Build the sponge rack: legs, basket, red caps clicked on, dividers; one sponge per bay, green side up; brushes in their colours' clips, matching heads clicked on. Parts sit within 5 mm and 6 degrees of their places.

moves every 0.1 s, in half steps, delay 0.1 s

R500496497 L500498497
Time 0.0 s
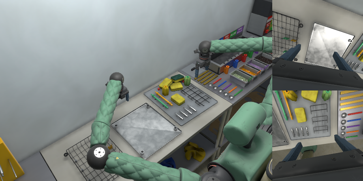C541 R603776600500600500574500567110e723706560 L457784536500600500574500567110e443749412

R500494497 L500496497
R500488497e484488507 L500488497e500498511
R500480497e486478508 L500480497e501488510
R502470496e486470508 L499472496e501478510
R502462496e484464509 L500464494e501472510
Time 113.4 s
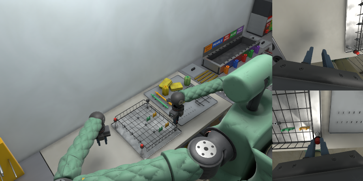C541 R550823528500600500566500575017e667773576 L433799469499600500597501524030e425710348

hold
hold
hold
hold
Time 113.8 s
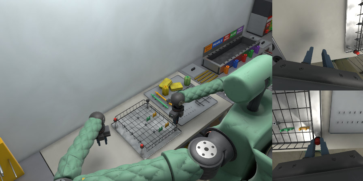C541 R550824528500600501566500575017e667773575 L433799470499600500597501524030e424710348

R503506500500500500500
R503498500499500502513
R501496498
hold
hold
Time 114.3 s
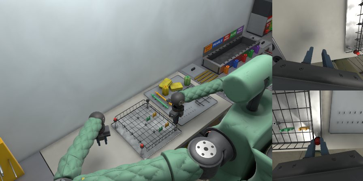C541 R550824529500600500566500575018e667774575 L432800470499600500597501524030e424710348

R504492498502498501500
R504472505
R502452517498494499540
R497460549498482496540e492462519
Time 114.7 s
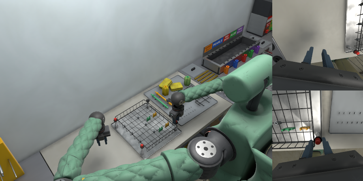C541 R550822529499600501566500575030e667773576 L433799470499600500597501524030e425710347

R493480581498470493540e494458521
R491494599496464492526e494462518
R491498602495464491500e491468515
R492498605496462492500e486470515
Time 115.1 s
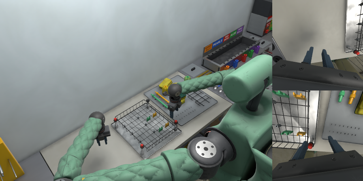C541 R548817544504600499550499587078e667764580 L433799470499600500597501524030e425710348

R491498602496462492500e482472514
R491498602496462492500
R490498604496462492500
R491500599498464493500
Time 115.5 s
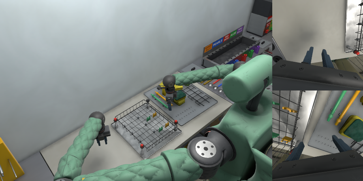C541 R546817566511599497524500597096e665757583 L433799470499600500597501524030e425710347

R490498604498462493500
R492498605496462492500
R490498607496462492500e454476510
R492498605496462492500
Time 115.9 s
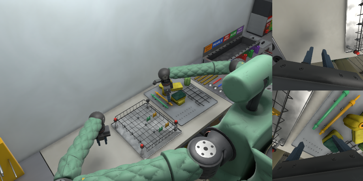C541 R543817588518598497497503600096e660753585 L433799470499600500597501524030e425710347

R492496605498462493500
R492498605498462493500
R490498601498462493500
R490498604498462493500
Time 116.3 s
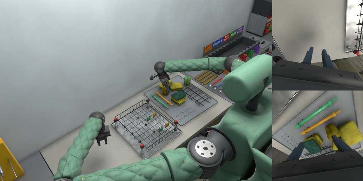C541 R541817611524597500469508595096e652748586 L433799470499600500597501524030e425710347

R490498607496462492500e426480501
R491498602496462492500e422480500
R491498597498464493500e422484495
R498512574499472494500
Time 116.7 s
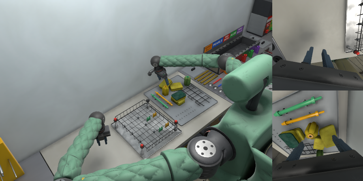C541 R538817634529596503445514582096e640743587 L432799470499600500597501524030e425710347

R506522545501484498500
R507518521501492498500
hold
hold
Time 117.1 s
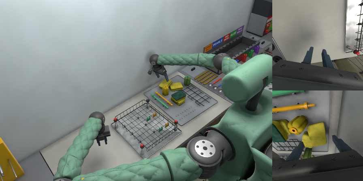C541 R538821646531595507434517573096e634743587 L433799470499600500597501524030e425710347

R502498497502500501500
hold
hold
hold
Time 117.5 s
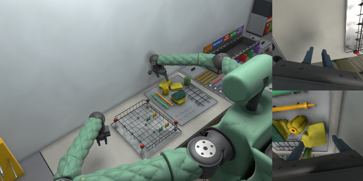C541 R538821645531595508434516573096e634743587 L433799470499600500597501524030e425710347

R513524503
R525546504500500503500
R528554504
R520544503502502501500
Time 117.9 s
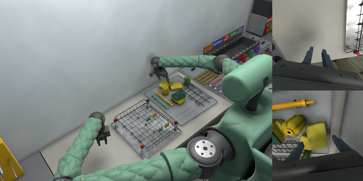C541 R541828646530595508434515573096e635745586 L432799470499600500597501524030e425710347

R514542501
R513536503502500501500
R509520502
R506506499
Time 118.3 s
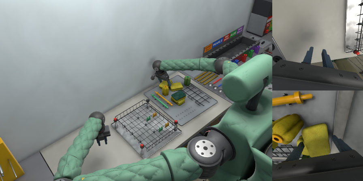C541 R543836647530595508434515574096e636750585 L432799470499600500597501524030e425710347

hold
R504498498500500500462
hold
hold
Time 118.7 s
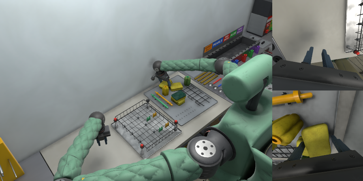C541 R544837647530595508434514574079e636750585 L433799470499600500597501524030e425710347

hold
R503498500
hold
hold
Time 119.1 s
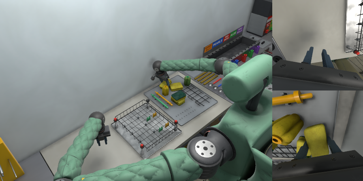C541 R543836647530595508434515574059e636750585 L433799470499600500597501524030e425710347

hold
hold
hold
hold
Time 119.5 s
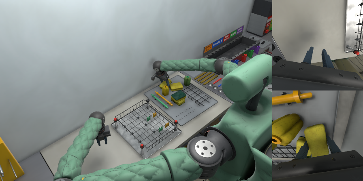C541 R544837647530595508434515574058e636750585 L433799470499600500597501524030e425710347

R510474500499500502500
R520456500498500506500e512482507
R539464495496500515500
R535484491497500513500
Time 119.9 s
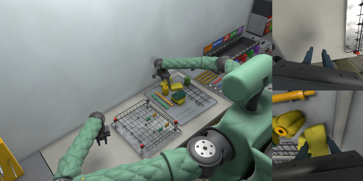C541 R546831647527596507434513574058e640748586 L432799470499600500597500524030e425710347

hold
R501498498
hold
R505498497499500502500
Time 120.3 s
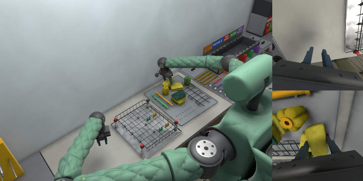C541 R549831646523597507433511574058e647747587 L433799470499600500597501524030e425710347

R522496492498500509500
R543496490496500518500 L506494499
R558498487493500525500
R559498485492500527500 L506494499
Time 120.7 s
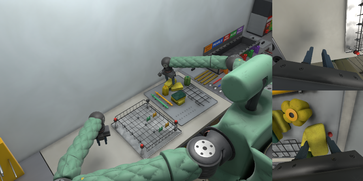C541 R555831645515599505432507573058e656748586 L433799470499600500597501524030e425710347

R551500487493500522500
R534502489495500516500
R518514494
R507520498
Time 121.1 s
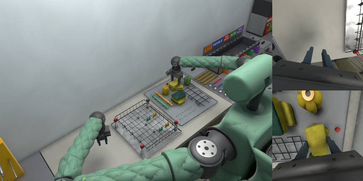C541 R563831642501600501432500573058e673749584 L433799469499600500597501524030e425710347

hold
hold
hold
hold
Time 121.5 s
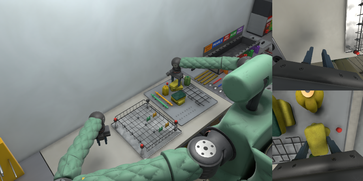C541 R564834642500600500432500573058e674750584 L433799470499600500597501524030e425710347

R503500500500500500538
R503500500
hold
hold
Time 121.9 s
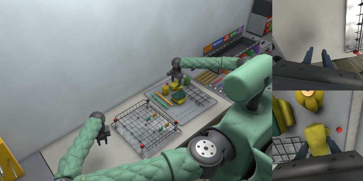C541 R564834642500600500432500573071e674750584 L433799470499600500597501524030e425710347

hold
hold
R501488498
R501462498500502500500
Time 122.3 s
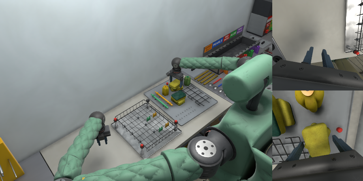C541 R564834642500600500432500573096e674750584 L433799470499600500597501524030e425710347

R496444505500510500500e484482508
R484448518499530502500e464486510
R467466530499550502460e440500509
R456490537500566500460e421512507
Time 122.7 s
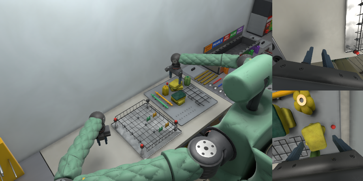C541 R561824645500600500444500583096e673747585 L433799470499600500597501524030e425710347

R450504542500574500460
R451508543500576500500
R458512538500568500500
R473528525503546500500
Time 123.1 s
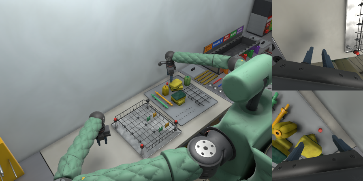C541 R551826654500600499495501600093e659749586 L433799470499600500597501524030e425710347

R489536511503524500460
R498524503502508501466
R503506500
R504498498500500500500
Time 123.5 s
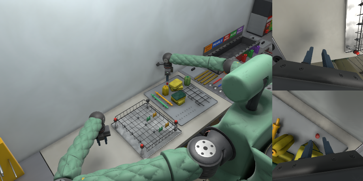C541 R548832657500600500511500599026e651753585 L433799470499600500597501524030e425710347

hold
hold
hold
hold
R503498500
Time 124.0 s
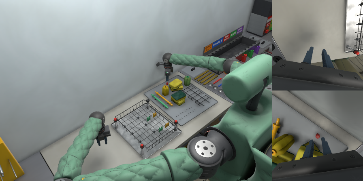C541 R548832656500600500511500599026e651753585 L433799470499600500597501524030e425710347

hold
R501498498
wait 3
R503516500500500500508
R501534498
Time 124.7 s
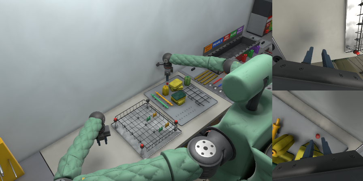C541 R547832656500600500511500599026e651753585 L433799470499600500597501524030e425710347

R502540497e465518493
R503532500502500501500
R504528501
R504524498
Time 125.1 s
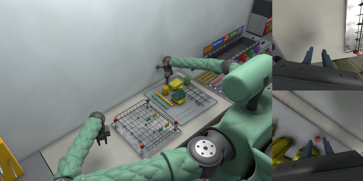C541 R547840656500600500511500599034e649755584 L433799470499600500597501524030e425710347

R501514498
R501504498
hold
R503496500500500500466
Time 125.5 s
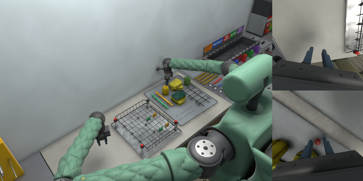C541 R547843656500600500511500599034e648757583 L433799470499600500597501524030e425710347

hold
hold
hold
hold
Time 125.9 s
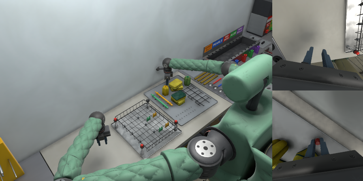C541 R547843656500600500511500599017e648757583 L433799470499600500597501524030e425710347

hold
R501470496
R497442488
R483424466
R469424445e491476508
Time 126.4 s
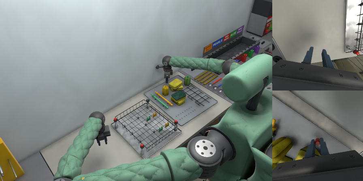C541 R546836655500600500511500599017e650755584 L433799470499600500597501524030e425710347

R456422430
R452430422
R450448415
R446464410
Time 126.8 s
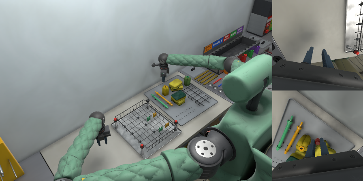C541 R536821639500600501511499599017e652750586 L433799470499600500597501524030e425710347

R444482406e457506497
R441492403e450508496
R441496403e447514494
R441496403e446518491
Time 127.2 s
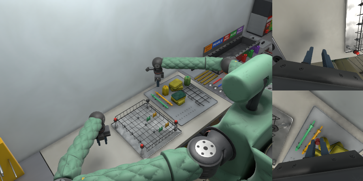C541 R524818619500600500511500599017e647750586 L433799470499600500597501524030e425710347

R443490405e442516490
R443486405e439514490
R443482405e437512489
R446482413e436510488
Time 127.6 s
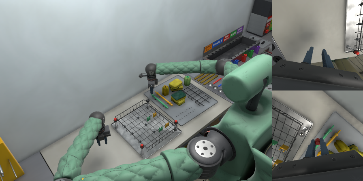C541 R510816598500600500511500599017e638752584 L433799470499600500597501524030e425710347

R464504439
R483530466
R499528492
hold
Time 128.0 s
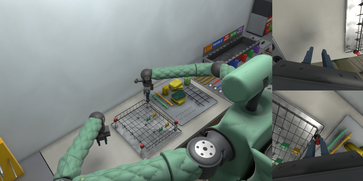C541 R504819587500600500511500599017e631755583 L433799470499600500597501524030e425710347

hold
hold
hold
R501496498
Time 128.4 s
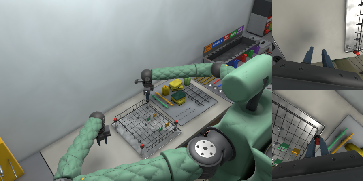C541 R503819587500600500511500599017e631756582 L433799470499600500597501524030e425710347

hold
R501496498
hold
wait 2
R503506500
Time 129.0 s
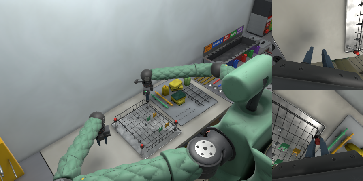C541 R503819587500600500511500599017e630756582 L433799470499600500597501524030e425710347

R503516500
R503524500
R503522500
R506520499
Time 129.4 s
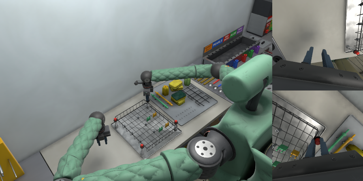C541 R503823587500600500511500599017e630757582 L433799470499600500597501524030e425710347

R506520499
R504522501
hold
hold
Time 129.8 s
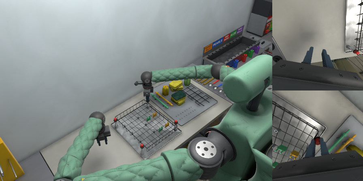C541 R503823587500600500511500599017e630758581 L433799469499600500597501524030e425710348

hold
hold
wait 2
R506508499
R503496500500500500513
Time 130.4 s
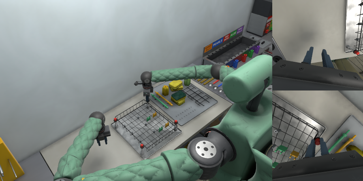C541 R503823587500600500511500599017e630758581 L433799470499600500597501524030e424710348

R503494500
hold
hold
R504490498
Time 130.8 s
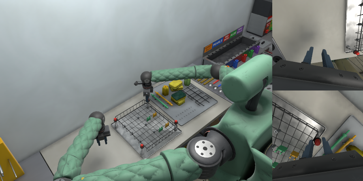C541 R503824587500600500511500599030e630758581 L432799470499600500597501524030e425710347

R510470500
R522452502500504500486e504480508
R554462509500510500500e537484511
R589488516500516500500e571496510
